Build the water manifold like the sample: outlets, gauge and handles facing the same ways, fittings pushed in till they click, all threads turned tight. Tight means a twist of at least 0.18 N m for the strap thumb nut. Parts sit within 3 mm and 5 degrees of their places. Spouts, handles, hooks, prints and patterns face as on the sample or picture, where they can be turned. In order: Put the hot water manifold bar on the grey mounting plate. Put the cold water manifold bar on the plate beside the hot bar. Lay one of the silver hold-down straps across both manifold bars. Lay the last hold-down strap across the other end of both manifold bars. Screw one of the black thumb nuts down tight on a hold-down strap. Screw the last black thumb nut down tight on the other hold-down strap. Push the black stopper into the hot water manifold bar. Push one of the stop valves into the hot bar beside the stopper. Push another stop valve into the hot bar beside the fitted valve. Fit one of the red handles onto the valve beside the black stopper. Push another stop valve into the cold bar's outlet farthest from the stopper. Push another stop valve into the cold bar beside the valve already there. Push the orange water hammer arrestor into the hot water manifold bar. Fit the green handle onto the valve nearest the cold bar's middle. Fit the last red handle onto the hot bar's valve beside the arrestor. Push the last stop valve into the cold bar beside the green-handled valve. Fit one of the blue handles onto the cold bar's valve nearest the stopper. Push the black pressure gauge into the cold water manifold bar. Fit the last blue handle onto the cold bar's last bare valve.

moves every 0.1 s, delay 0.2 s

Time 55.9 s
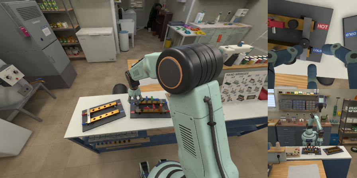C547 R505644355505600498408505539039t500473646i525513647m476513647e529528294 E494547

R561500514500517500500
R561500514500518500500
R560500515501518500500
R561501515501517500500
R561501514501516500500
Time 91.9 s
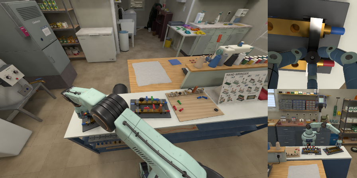C547 R410660334500600499401500515022t500481645i517509646m484509645e479570290 E494547

R500499500500560500500
R500498500500559501500
R500498500500559501500
R500499500500558500500
R500499500500559500500
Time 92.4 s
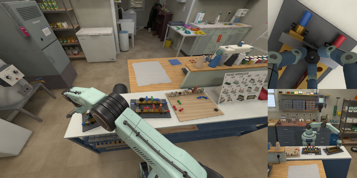C547 R410660334499600500469500595022t500481645i516509646m484509645e480569290 E494547

R500498500500559501500
R500498500500558501500
R500498500500558500500
R500498500500559500500
R500498500501559500500
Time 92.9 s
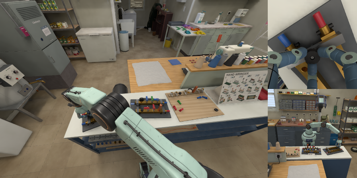C547 R410660334499600500563501578022t500481645i516509646m484509645e480568290 E494547

R500498500501558500500
R500498500500555501500
R500498500500535501500
R500498500500513500500
Rt500514493i482489489m517489490
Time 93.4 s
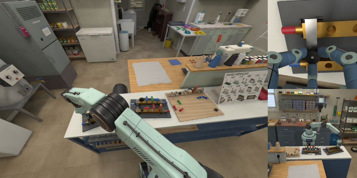C547 R410660334500600502597501475022t500481645i516509646m484509645e480568289 E494547

Rt500511495i485491492m513491493
Rt500508496i489493494m510493495
Rt500503499i496497498m504498498
Rt500499500i501500500m500501500
Rt500497500i502501500m498502500
Rt500496500i504502500m496502500
hold
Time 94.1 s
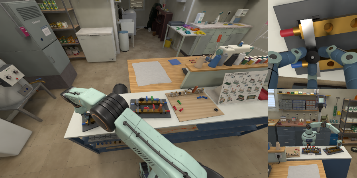C547 R410660334500600502596501470025t500480646i518510646m482510646e480568289 E494547

Rt500498500i503502500
Rt500498500i502501500m498501500
R500501500500496500500t500498500i502501500
R500501500500476500500m498501500
R500500500500455500500t500498500
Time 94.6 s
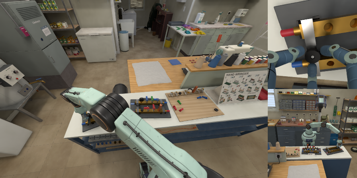C547 R410659334500600502596501470033t500476646i522512646m478512646e480568289 E494547

R500499500500445499500
R500500500500443499500
R500500500500443500500
R500500500500444500500
R500500500500443500500
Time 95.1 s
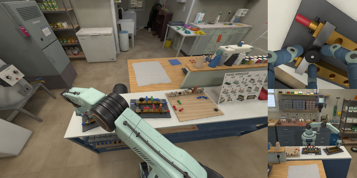C547 R410659334499600501589500546037t500473646i523513646m477513646e480568289 E494547

R500500500500443499500
R500500501500443499500
R500500500500443500500
R501500500500443500500
R500500500500443499500
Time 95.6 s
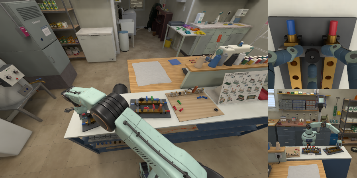C547 R410659334499600500502500600038t500473646i523513646m477513646e480569290 E494547

R500500500500443499500
R500500500500443499500
R500500500500444500500
R500500500500444500500
R500500500500443499500
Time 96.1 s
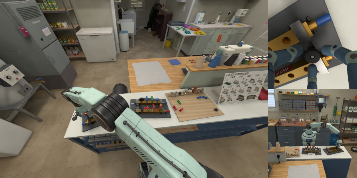C547 R410659334500600500413500549038t500473646i523513646m477513646e480569290 E494547

R499500500500443499500
R499500500500443499500
R500500500500443500500
R501500500500443500500
R501500500500447500500
